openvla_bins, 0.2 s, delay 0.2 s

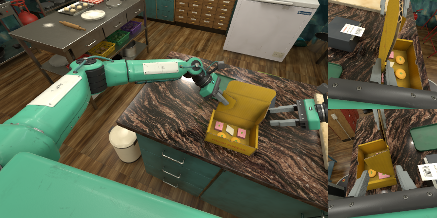R 423 29 609, -76 12 64, 42 -66 63, 60. L 264 -33 675, 75 62 23, -42 71 -57, 6. Base. Head 17 51. Camera 1570, 0 -63 -78

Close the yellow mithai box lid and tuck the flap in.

132 102 130 89 114 140 124 128 128 128 128 128 128 1 128 128 128 128 128
